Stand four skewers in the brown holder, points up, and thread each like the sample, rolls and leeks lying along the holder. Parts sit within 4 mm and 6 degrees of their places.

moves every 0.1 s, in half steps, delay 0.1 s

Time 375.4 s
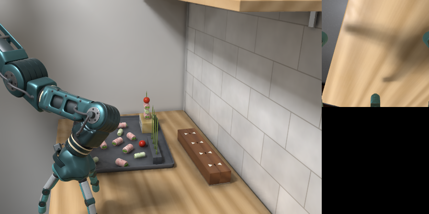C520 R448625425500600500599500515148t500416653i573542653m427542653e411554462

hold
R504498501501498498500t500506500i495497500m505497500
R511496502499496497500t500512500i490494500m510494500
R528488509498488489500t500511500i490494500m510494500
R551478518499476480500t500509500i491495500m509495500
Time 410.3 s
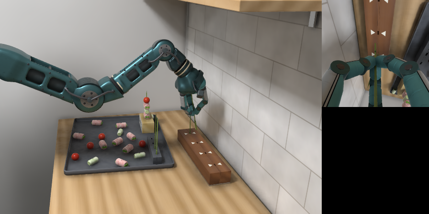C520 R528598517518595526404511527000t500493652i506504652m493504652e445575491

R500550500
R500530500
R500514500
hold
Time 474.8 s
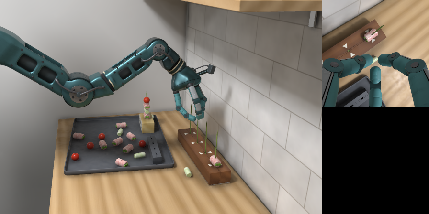C520 R528593495532587462425499434011t500486652i512507652m488507652e438570488

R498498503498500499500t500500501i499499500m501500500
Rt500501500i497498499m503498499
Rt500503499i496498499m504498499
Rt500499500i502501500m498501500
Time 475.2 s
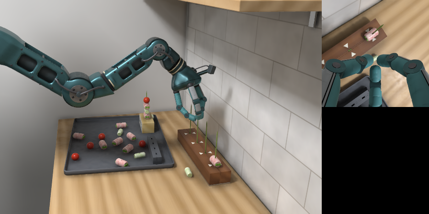C520 R527593495532587463425500434007t500488652i510506652m490506652e438570488

R498500499502500501500t500492501i508505501m492505501
R497500498503502499500t500486501i514508501m487508501
R493504493509508501500t500483500i516509501m485509501
R487512487515514503500
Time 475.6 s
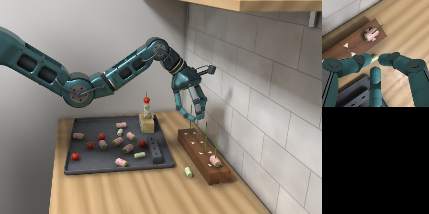C520 R527593495532587463424500434018t500481653i515509652m485509652e438571488

R480536479522520503500
R476562474528524505500t500498500
R476580472528524505500
R477588477527522503500
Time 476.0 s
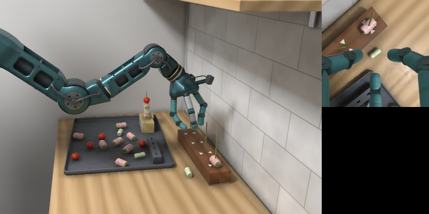C520 R523600491526593473416508446043t500470652i526515653m474515653e435575484

R484590484518516502500
R491584492511510502500
R495562497
R498538499501502498500
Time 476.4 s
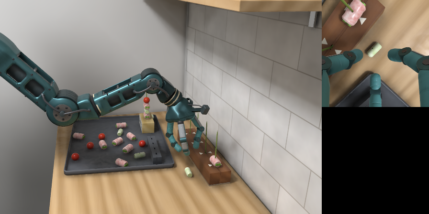C520 R520619488521597484410512459044t500469652i526515653m474515653e429582479

R500516500
R500504500500500500500
R500500500
hold
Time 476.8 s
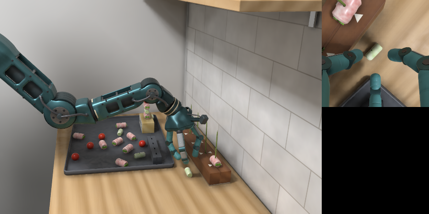C520 R519624487521597484410513459044t500469652i526515653m474515653e427583479

hold
R498498499501500503500
R495498497503500507500
R487498491506500516500
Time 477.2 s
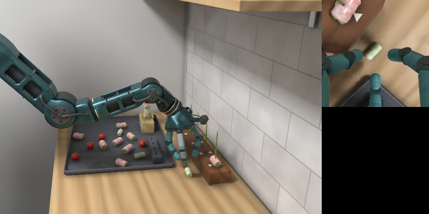C520 R519624487519597485409512459044t500469652i526515653m474515653e428583479

R476500486508502527500
R471506483510502536500
R469514481510502538500
R477518484509502530500
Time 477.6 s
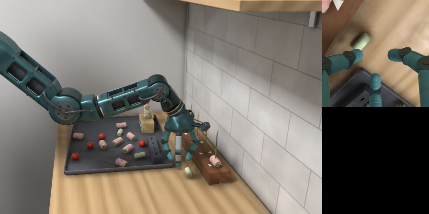C520 R513625484499600491408495461044t500469652i526515653m474515653e432579476

R487520491506500516500
R492514497503500507500
R497504501501500503500
hold
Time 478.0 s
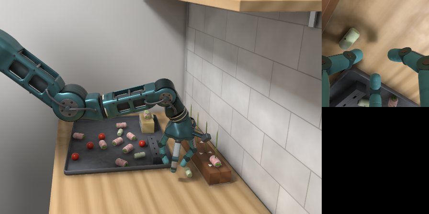C520 R510629483487599495409486461044t500469652i526515653m474515653e436576474

hold
R500518500
R500536500
R500538500
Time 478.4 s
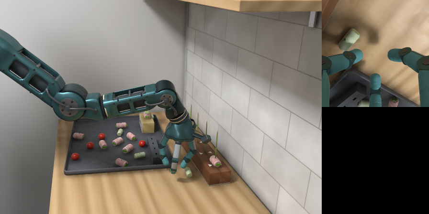C520 R510631483487599495409486461044t500469652i526515653m474515653e436575474

R502528501
R503516499
R503506499
R503500499
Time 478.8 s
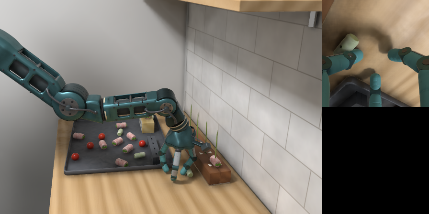C520 R511636483487599495409486461043t500470652i526515653m474515653e436575474

R503500499
R504500501
R506500502
R508498503
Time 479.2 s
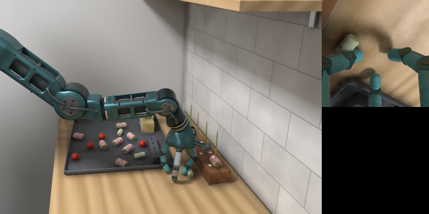C520 R511636483487599495409486461043t500470652i526515653m474515653e437574474

R508494503
R508492503
R506492502
R507492500
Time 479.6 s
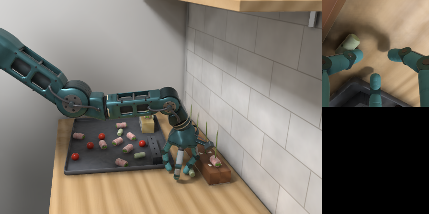C520 R513635484487599495409486461044t500470652i526515653m474515653e438573475

R507490500
R507488500
R504486501
R502474501
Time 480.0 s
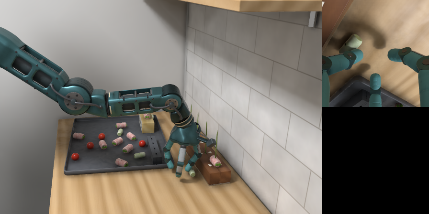C520 R514633484487599495409486461044t500470652i526515653m474515653e440571475

R502464501
R500474500
hold
hold
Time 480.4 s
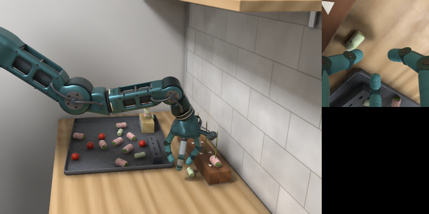C520 R515627484487599495409486461044t500470652i526515653m474515653e440571475

hold
R500490500500496500500
R501478498500490500500
R502452497500474500500
R504426493500456500500
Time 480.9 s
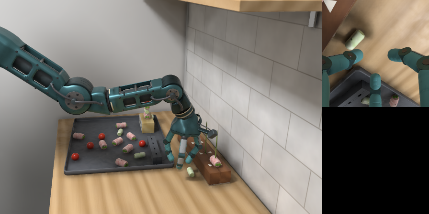C520 R515625484487599494411486458044t500470652i526515653m474515653e440570475

R508408491500438500500
R508408488501426503500
R508418488501420503500
R508436488502422501500
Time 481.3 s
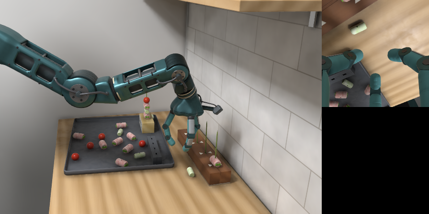C520 R516608482491599489436486424044t500470652i526515653m474515653e446563472

R507464490500432500500
R504486493500446500500
R502496497501466503500
R502498497501484503500
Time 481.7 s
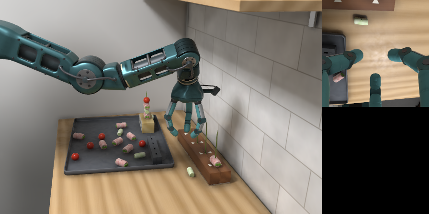C520 R517599480497599486481486403044t500470652i526515653m474515653e451553470

R501500498500494500500
hold
hold
hold
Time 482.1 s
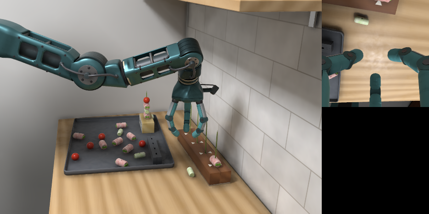C520 R518599479498599486489486402044t500470652i526515653m474515653e452551470

R500508500e500506500
R500522500e500520500
R500536500e500534500
R500548500e500542500
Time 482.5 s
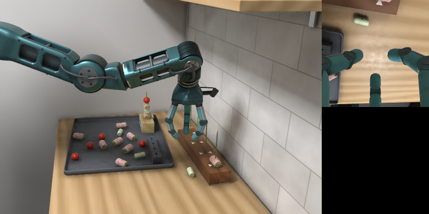C520 R518602479498599486488486402044t500470652i526515653m474515653e452553470

R500550500e500542500
R500542500e500540500
R500536500e500538500
R500534500e502536501
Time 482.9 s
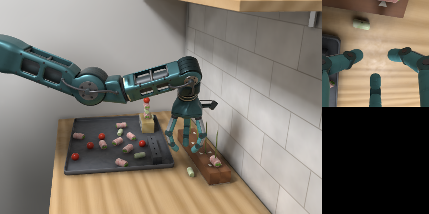C520 R518612479498599486488486402044t500470652i526515653m474515653e452562470

R500536500e500536500
R500534500e502536501
R500538500e500538500
R500536500e502536501
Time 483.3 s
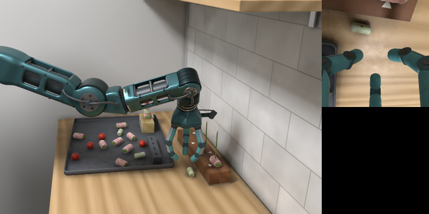C520 R518619479498599486488486402044t500470652i526515653m474515653e452570470

R500534500e502536501
R500534500e502538501
R499530502e502538501
R500518500e502526501
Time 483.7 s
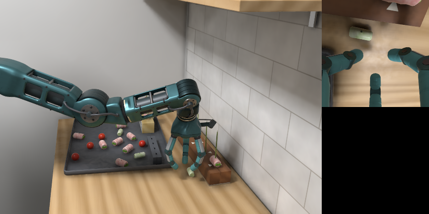C520 R518627479498599486488486402044t500470652i526515653m474515653e452578470

R500506500
hold
hold
hold
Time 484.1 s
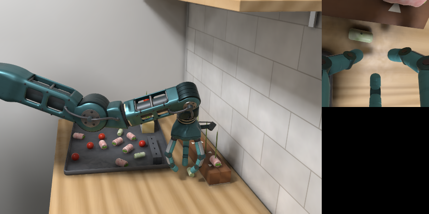C520 R518628479498599486488486402044t500470652i526515653m474515653e452581470

hold
R500520500
R500536500
R500538500
R502530501
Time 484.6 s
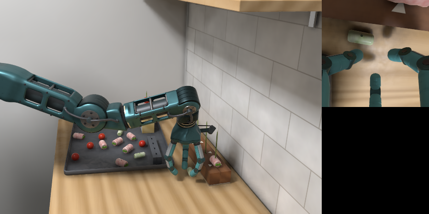C520 R518632479498599486488486402044t500470652i526515653m474515653e452582470

R502518501
R502506501
R503502499
R504502501
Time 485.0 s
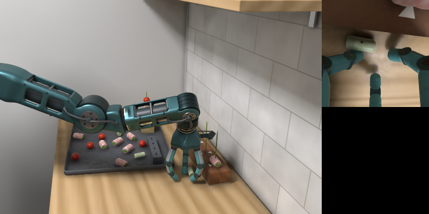C520 R518636479498599486488486402043t500470652i526515653m474515653e451582470

R506502499
R507502500
R507500500t500498501
R509496501
